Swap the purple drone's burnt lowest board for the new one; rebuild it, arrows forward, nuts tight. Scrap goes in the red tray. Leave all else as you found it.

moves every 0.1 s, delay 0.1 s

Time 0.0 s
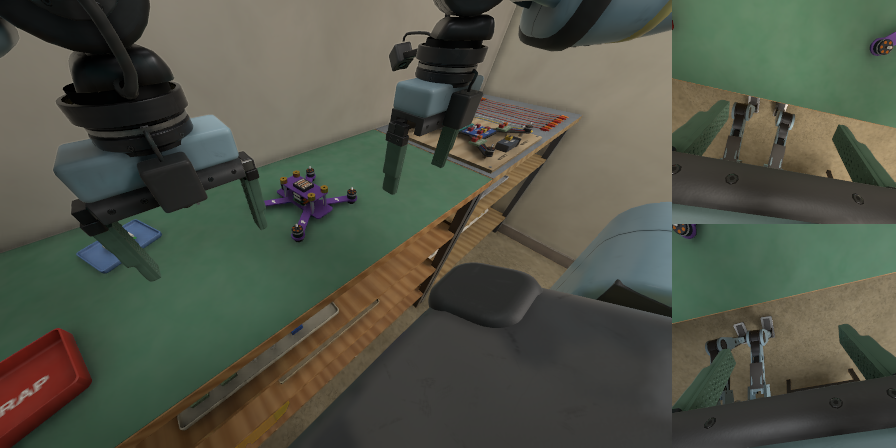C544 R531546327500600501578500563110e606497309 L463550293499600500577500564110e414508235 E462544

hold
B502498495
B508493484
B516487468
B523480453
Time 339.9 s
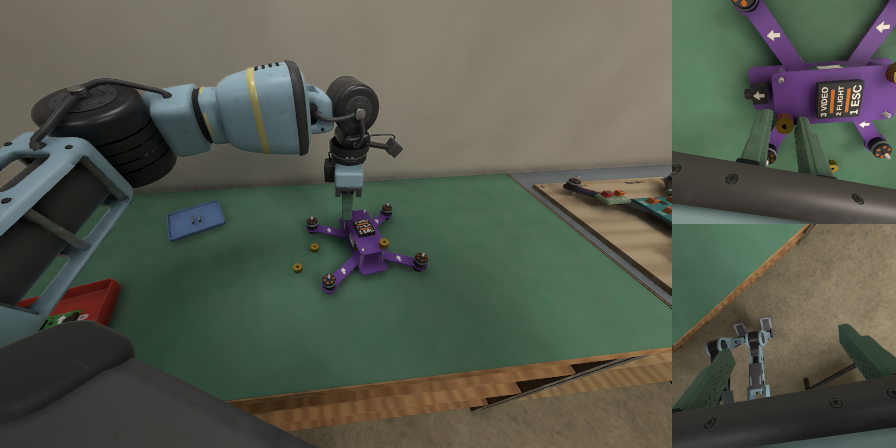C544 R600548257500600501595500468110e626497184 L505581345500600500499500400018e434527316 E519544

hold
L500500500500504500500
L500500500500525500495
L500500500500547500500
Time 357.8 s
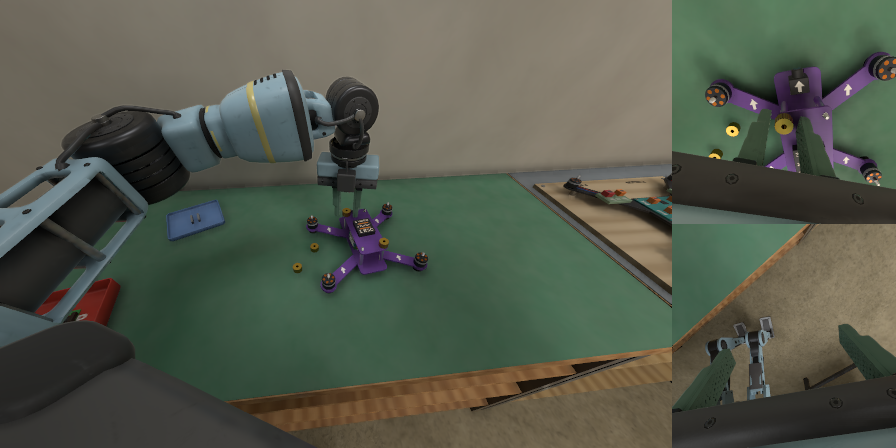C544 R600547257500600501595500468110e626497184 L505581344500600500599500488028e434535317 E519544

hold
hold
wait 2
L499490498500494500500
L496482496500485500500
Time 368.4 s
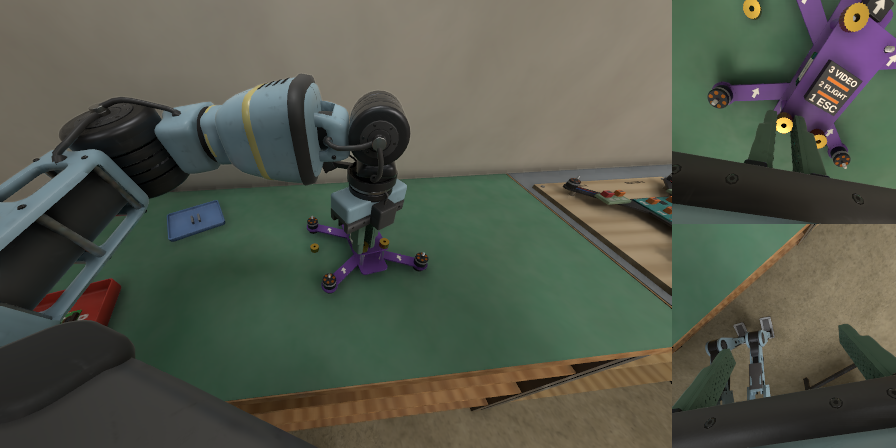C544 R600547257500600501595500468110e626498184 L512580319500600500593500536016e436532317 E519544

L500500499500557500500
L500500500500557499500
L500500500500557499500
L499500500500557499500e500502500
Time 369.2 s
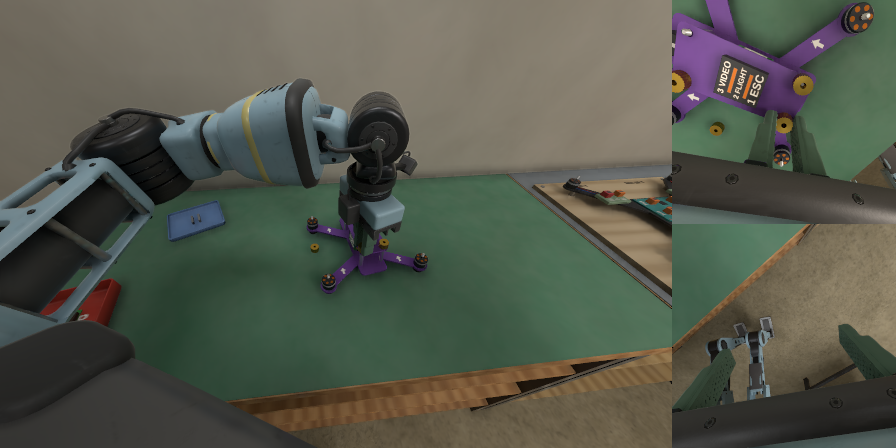C544 R600548257500600501595500468110e626497185 L513580319500600500530500405016e436536317 E519544

L500500501500502500500
hold
L500500501500500500510
L500500501500500500509
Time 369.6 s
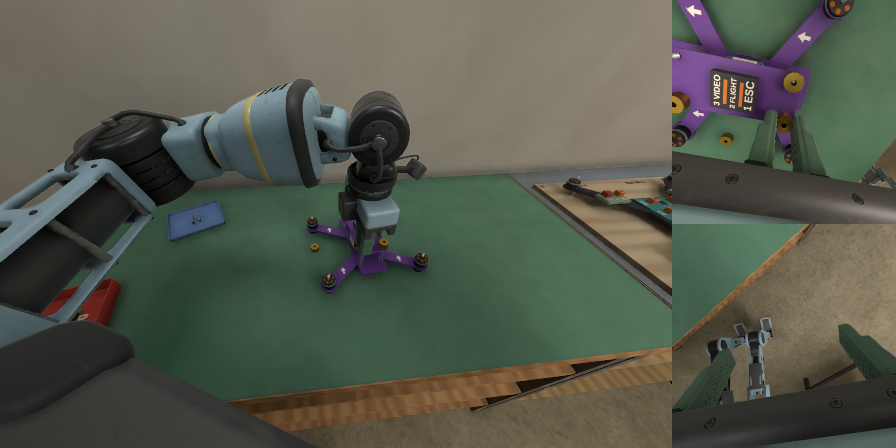C544 R600548257500600501595500468110e626497184 L512580319500600500525500403016e436536317 E519544

hold
hold
L500500499500495500500
L500500499500475500500
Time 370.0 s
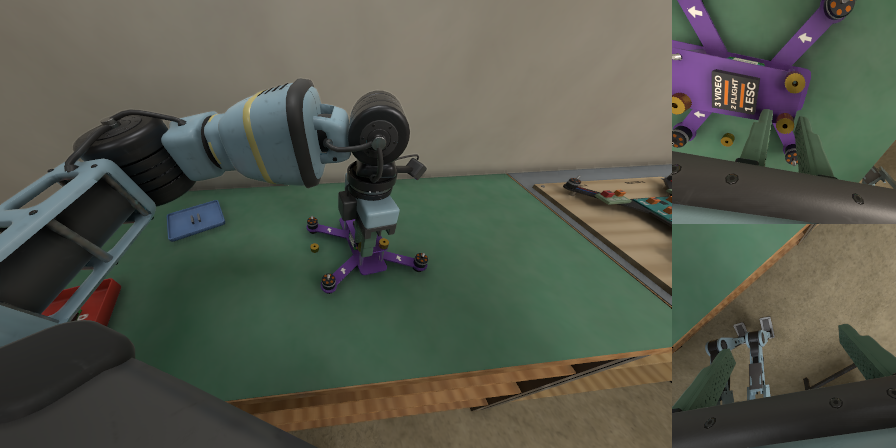C544 R600547257500600501595500468110e626497184 L512580320500600500526500403025e436536317 E519544

L500500500500454501500
L500500500500444501500e500492499
Re500501500 L500500500500442500500
L500500500500441500500
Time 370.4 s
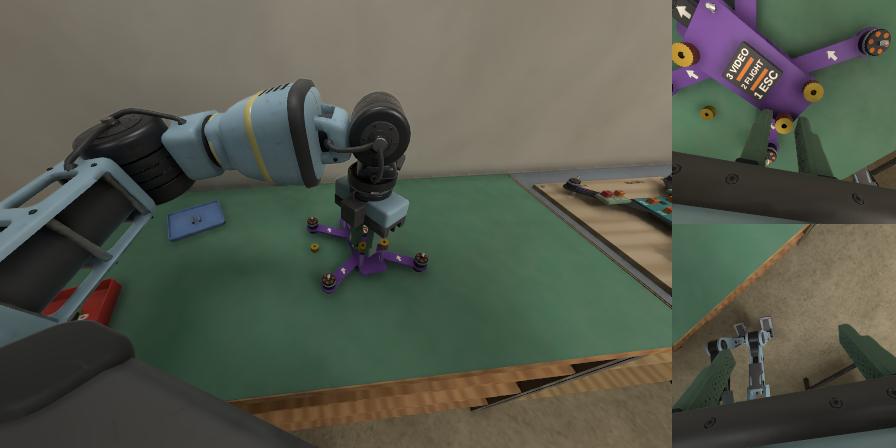C544 R600548258500600501595500468110e626498185 L513581320500600500580500440025e436535317 E519544

L499501500499441501500e501497500
L501498501500442500500
L500500500500441500500
L500500500500441500500
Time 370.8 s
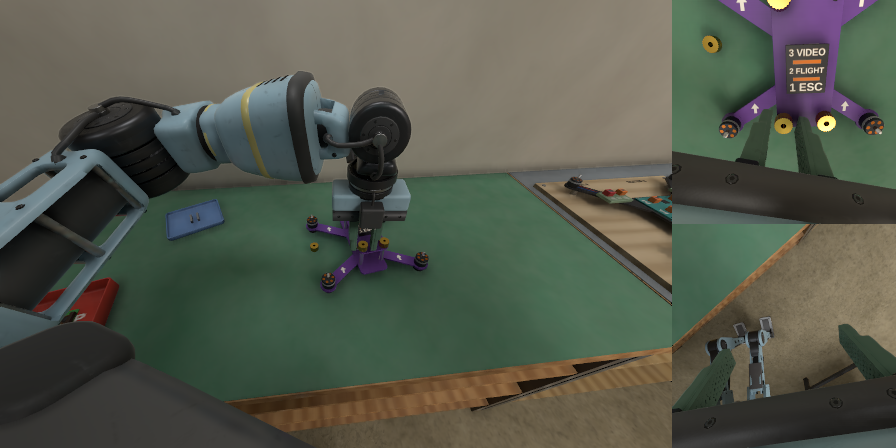C544 R600546257500600501595500468110e626497184 L512579319500600500597500523025e436532317 E519544

L500501500500442501500e500493499
L500500500500442501500
L500499500500441500500
L500501500500441500500
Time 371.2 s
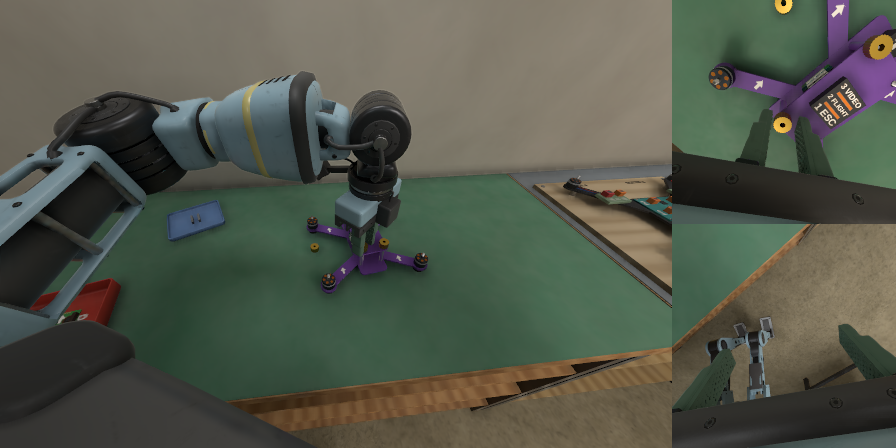C544 R600547257500600501595500468110e626497184 L512580319500600500545500590025e436530317 E519544

Re500501500 L500500500500442500500e500493499
L500500500500442500500
L500500500500442500500
L500500500499441500500
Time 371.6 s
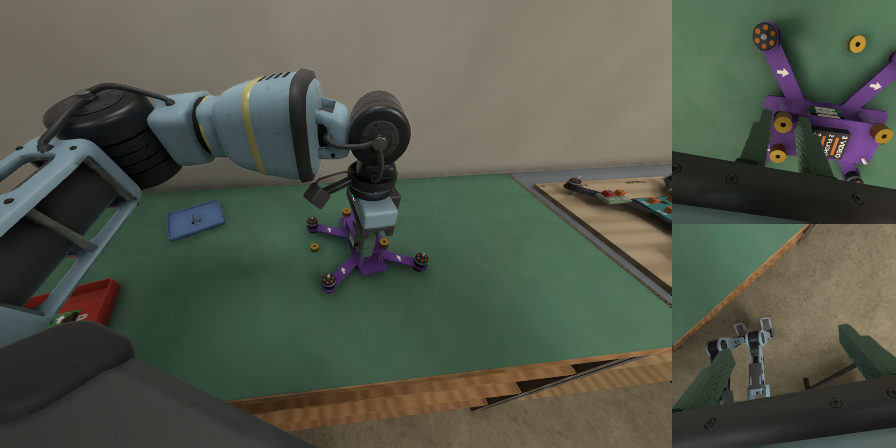C544 R600547257500600501595500468110e626497184 L512580319500600500460500592025e435528316 E519544

L500500500499441501500e500490498
L500500500500442501500
L501499500500442501500
L500500499500442500500
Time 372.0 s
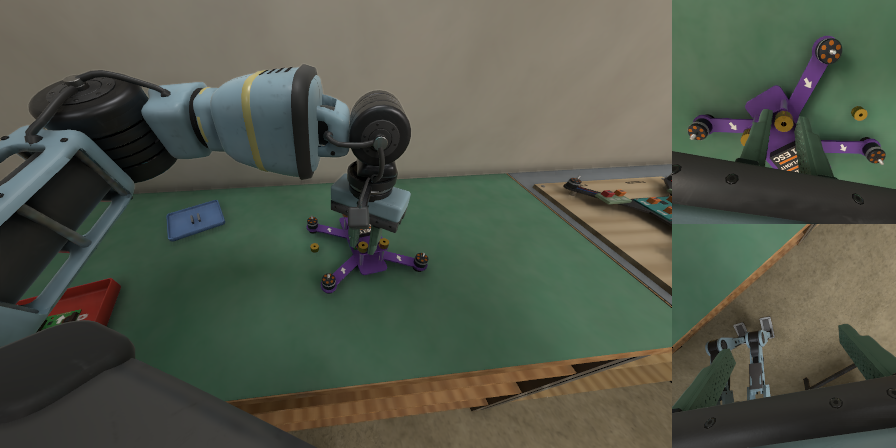C544 R600547257500600501595500468110e626497184 L512580320500600500404500528025e436524316 E519544

L500500500500442500500
L500500500500441501500
L500500500500441501500e501489497
L500500500500442500500
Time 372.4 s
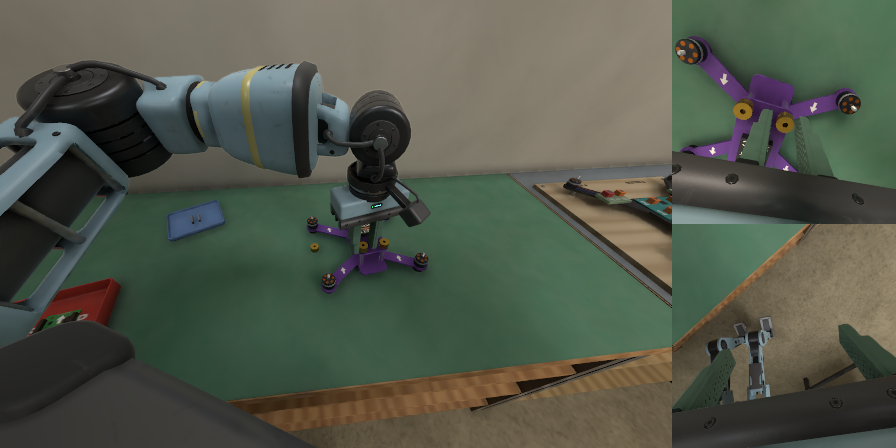C544 R600547257500600501595500468110e626498184 L513580319500600500417500445025e436521315 E519544

L500500500500445500500
L500500500500466500500
L500500500500487500500
hold
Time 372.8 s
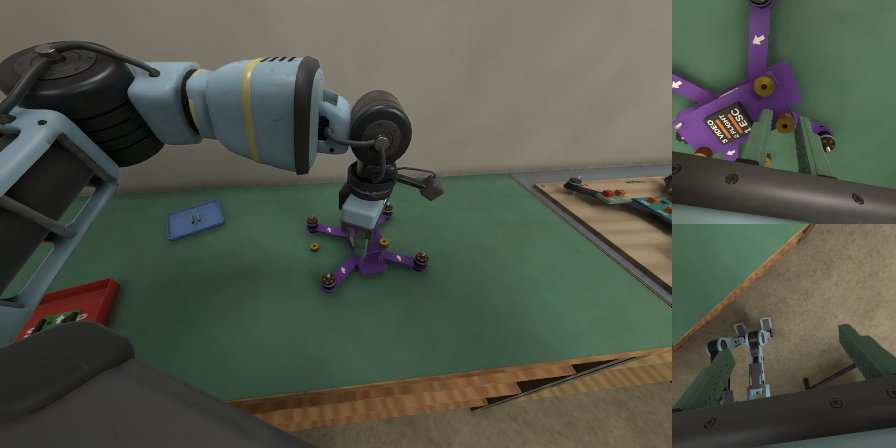C544 R600547257500600501595500468110e626497184 L513580319500600501465501406025e436519314 E519544

hold
L500500500500501500489
hold
hold
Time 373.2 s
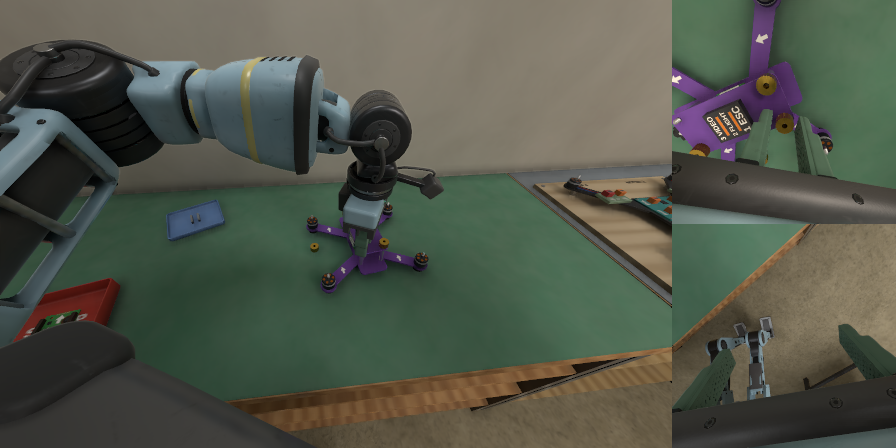C544 R600547257500600501595500468110e626497184 L512580319500600500466500406017e436519314 E519544

L500500500500500500495
L500500500500504500500
L500500500500524500500
L500500500500546500500
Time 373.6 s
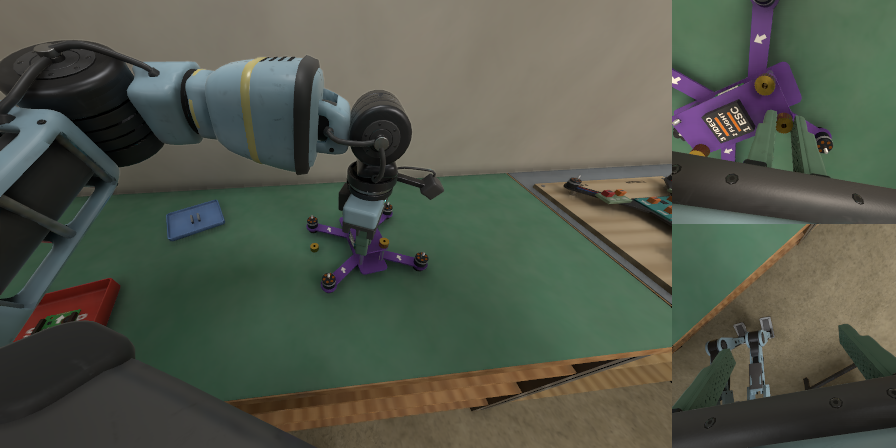C544 R600547257500600501595500468110e626497184 L512580319500600500460500408017e436519314 E519544

L500500500500557500500e500507502
L500500500500558500500
L500500500500559499500
L500500501500559499500
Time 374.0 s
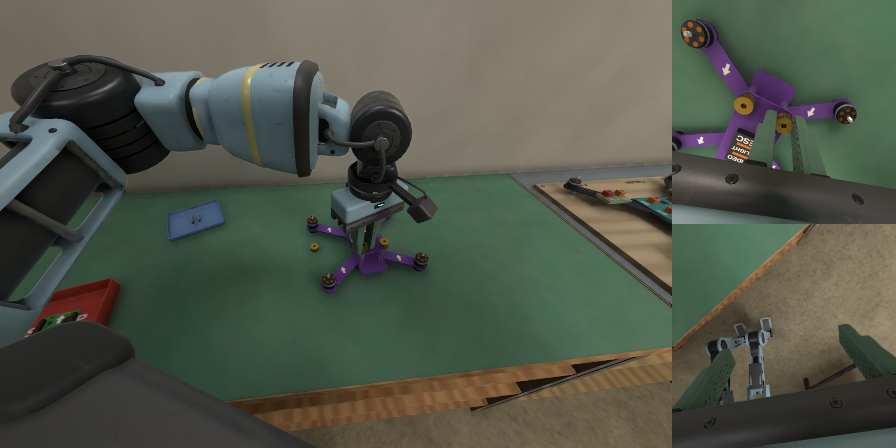C544 R600547257500600501595500468110e626497184 L512580319500600500405500468017e436523315 E519544

L500500501500559500500e499505501
L500500500500558499500
L500500500500558499500
L500500500500558499500
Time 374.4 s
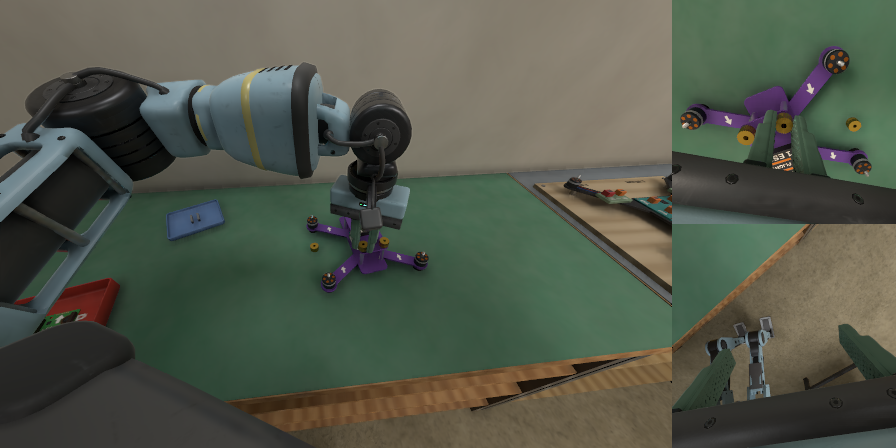C544 R600547257500600501595500468110e626497184 L512580319500600500415500552017e436526316 E519544

L501500500500559499500e499505501
L501500500500559499500
L501500500500559499500
L500500500500558499500
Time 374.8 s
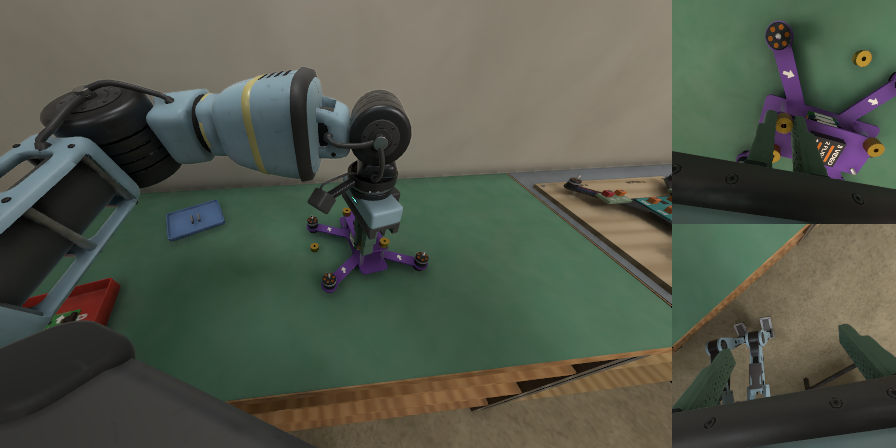C544 R600547257500600501595500468110e626497184 L512580319500600500485500599017e436529316 E519544

L500500500500559499500
L500500500500558500500e500503501
L500500500500558500500
L500500500500559500500
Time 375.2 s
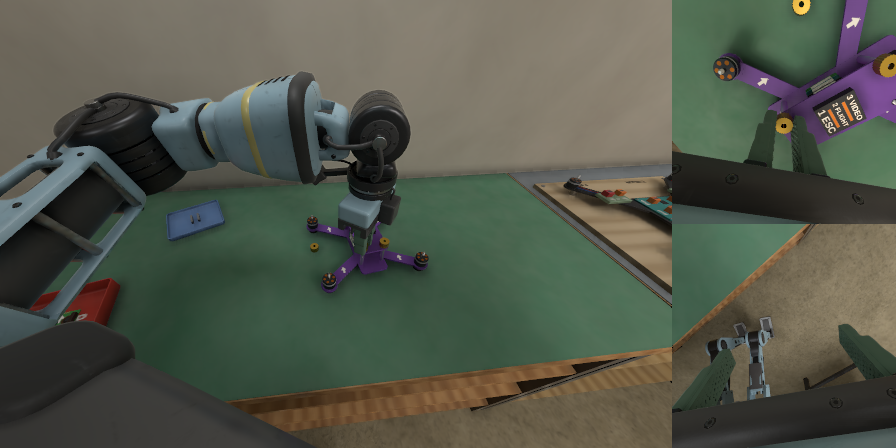C544 R600547257500600501595500468110e626497184 L512580319500600500566500575017e436531317 E519544

L500500500500559499500
L500500500500559499500e499502500
L500500500500559500500
L500500500500559500500
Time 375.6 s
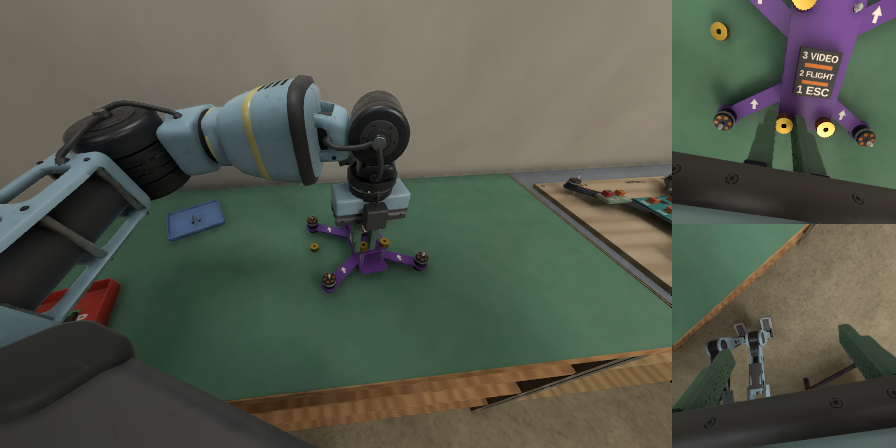C544 R600548258500600501595500468110e626498184 L513581320500600500600500497017e436534317 E519544

L500500499500558500500
L500500500500558499500
L500500500500559499500
L500500500500555499500
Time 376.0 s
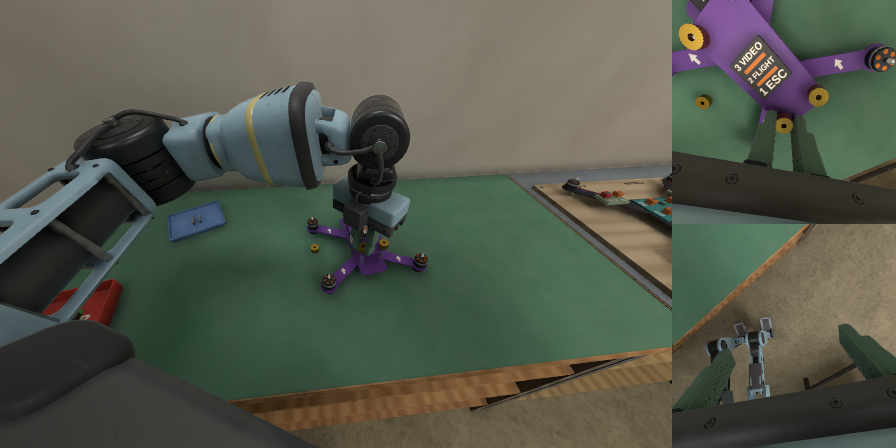C544 R600548258500600501595500468110e626498185 L513582320500600500562500421017e436537317 E519544

L500500500500534500500
L500500500500513500500
hold
hold
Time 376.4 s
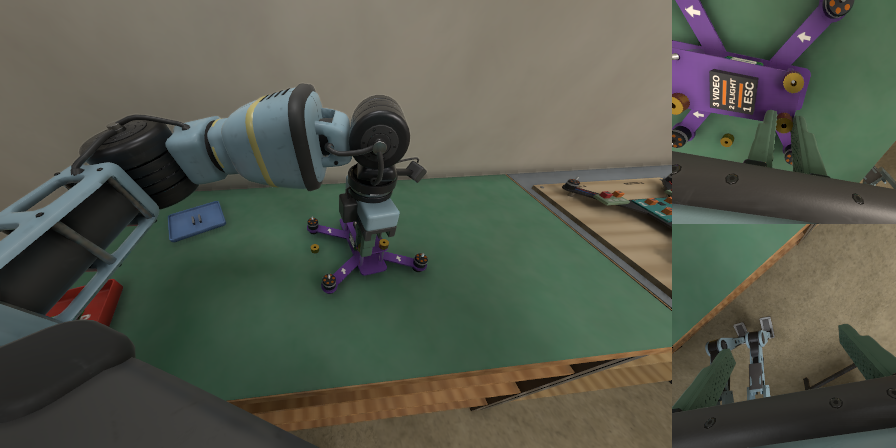C544 R600548258500600501595500468110e626498185 L513582320500600500524500403017e437537318 E519544

L500500500500499500510
L500500500500499500508
hold
hold
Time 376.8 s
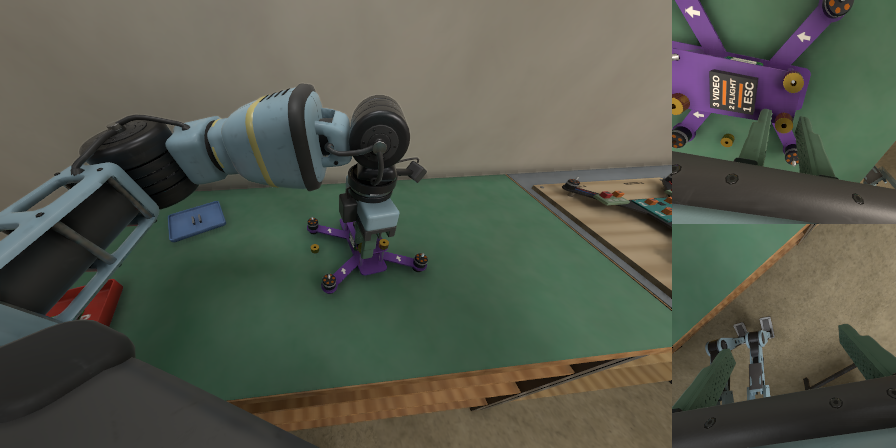C544 R600548258500600501595500468110e626498185 L513582320500600500525500403025e437537318 E519544

L500500500500496500500
L500500500500476500500
L500500500500454500500
L499500500500444500500
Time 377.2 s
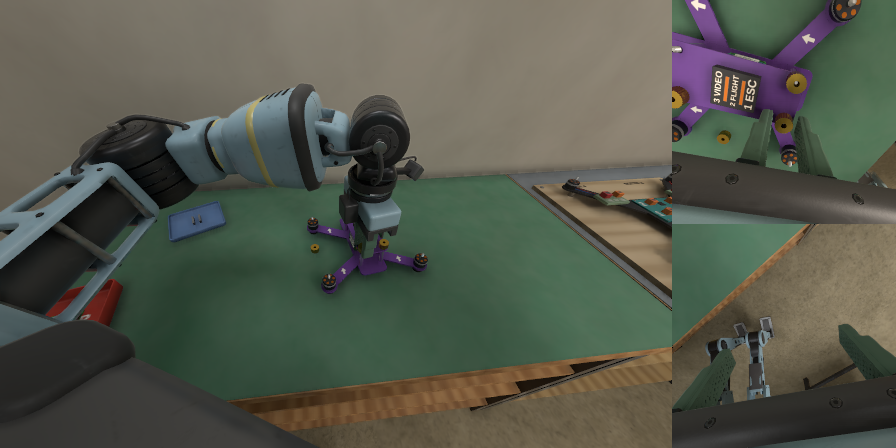C544 R600548258500600501595500468110e626498185 L513582320500600500547500412025e436537318 E519544

L499500500500442501500
L500500500500441501500e501495500
Re500500500 L501500500500441500500
L500499500500441500500
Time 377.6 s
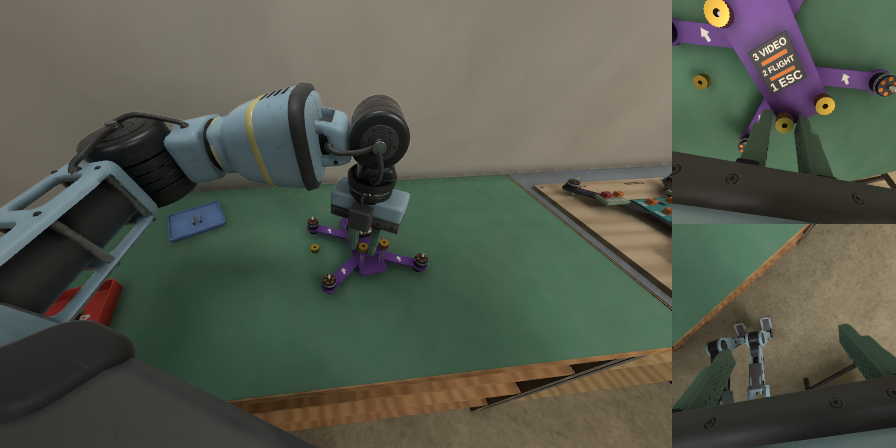C544 R600547257500600501595500468110e626497184 L512581319499600500598501479025e436534317 E519544

L500498500500441500500
L500502500499441500500
L500500500500441500500
L500500500500442500500
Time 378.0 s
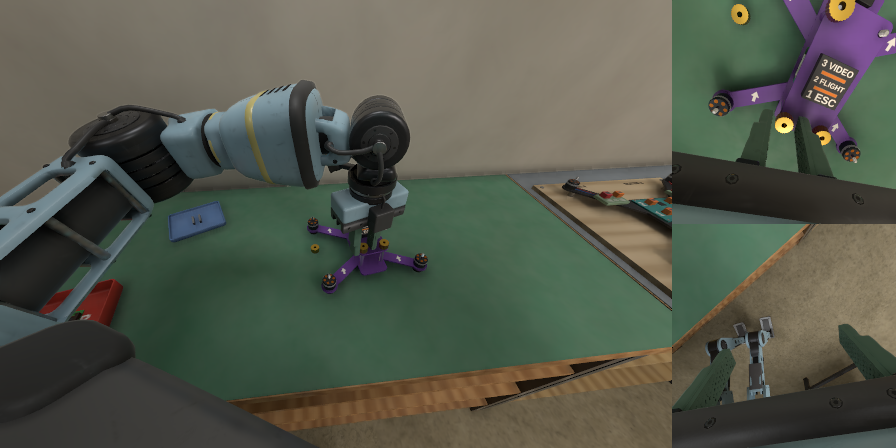C544 R600549258500600501595500468110e626498185 L513582320500600500578500562025e436534317 E519544

L500500500500442500500
L500500500500441500500
L500500500500441501500e499492499
L500500500499441501500
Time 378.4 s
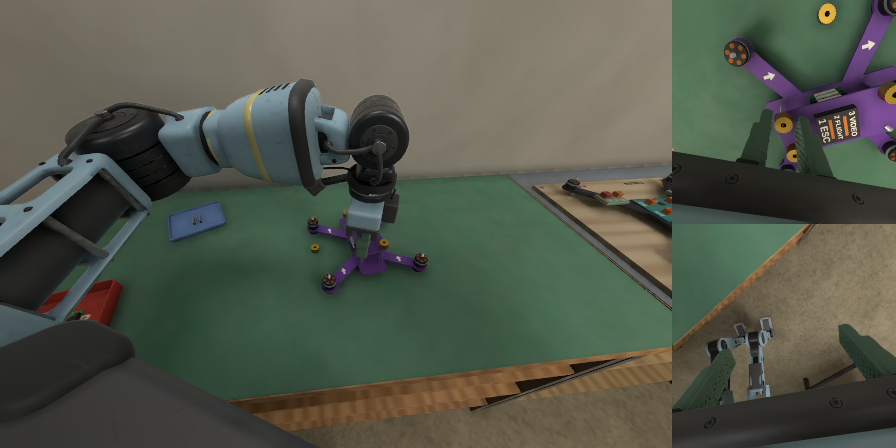C544 R600548258500600501595500468110e626498185 L513582320500600500503500600025e436533317 E519544

L500500500500441500500
L500501500500441500500
L500499500500442500500
Re499500500 L500499500500441500500e500493499
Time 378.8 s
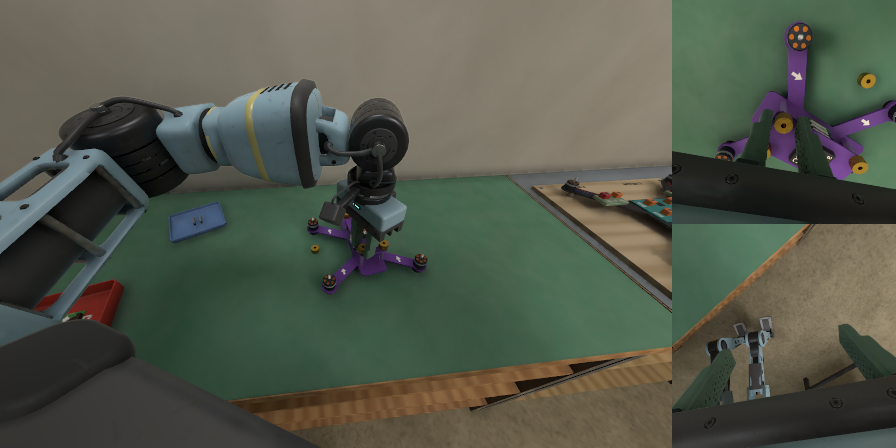C544 R600549258500600501595500468110e626498185 L513582320500600500425500566025e436532317 E519544

L500500500500441501500
L500500500499441501500
L501500500500441500500
L500500500500441500500e500491498
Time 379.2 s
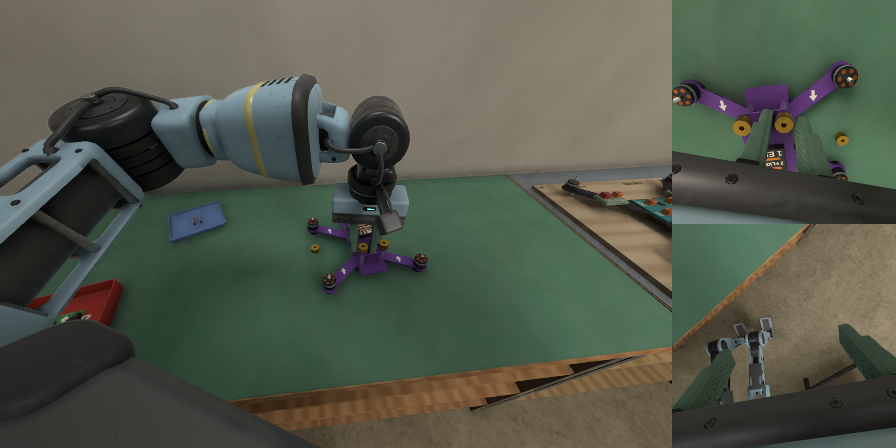C544 R600549258500600501595500468110e626498185 L513582320500600500401500485025e436529317 E519544

L500500500500442501500
L500500499500442501500
L500499500500445500500
L499500500500465500500
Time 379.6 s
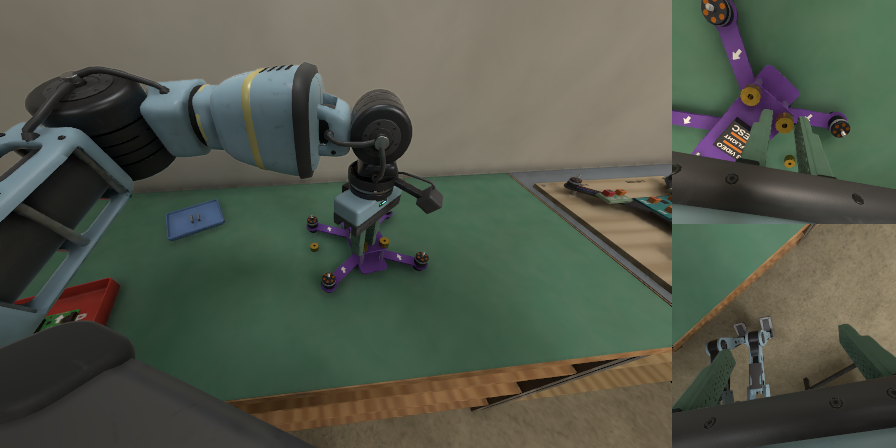C544 R600547257500600501595500468110e626497184 L513580319500600500448500415025e436524315 E519544

L500500500
hold
hold
L500500500500500500489
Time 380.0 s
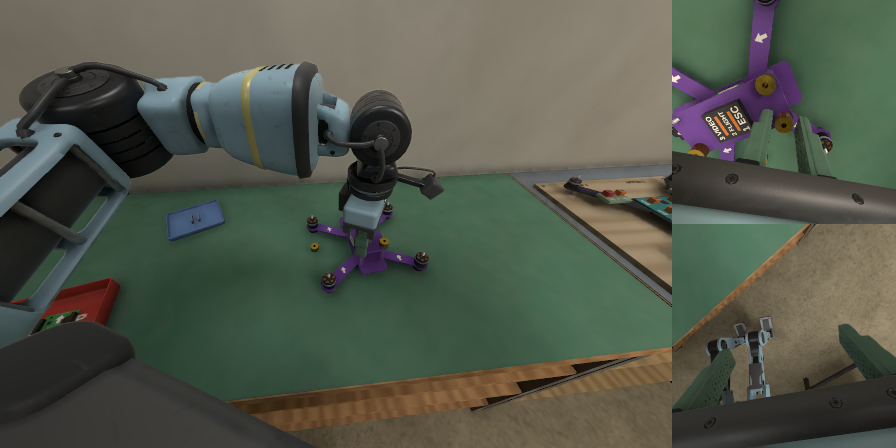C544 R600547257500600501595500468110e626497184 L512580319500600500466500406025e436523315 E519544

hold
hold
hold
L500500500500504500495
